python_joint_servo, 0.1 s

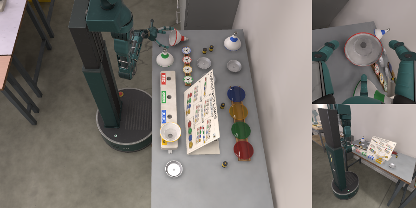R joints -76 -12 122 -21 -60 106, 316 311 75, 91 18 -38, 35 -81 46, 135, tips 0 -76 153, 66 38 153, -66 38 153. Torso joints 646. Base. Camera 349 -1113 1741, -5 47 -88, 100 5 -3
arm.servo_j([-1.335, -0.218, 2.132, -0.359, -1.039, 1.858])
arm.gripper.move(0.135)
arm.move_thumb(0.000, -0.076, 0.153)
arm.move_index(0.066, 0.038, 0.153)
arm.move_middle(-0.066, 0.038, 0.153)
torso.move(0.646)
base.move(0.000, 0.000, 0.000)

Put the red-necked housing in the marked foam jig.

arm.servo_j([-1.255, -0.206, 2.093, -0.273, -0.985, 1.771])
arm.move_index(0.065, 0.038, 0.153)
arm.move_middle(-0.065, 0.038, 0.153)
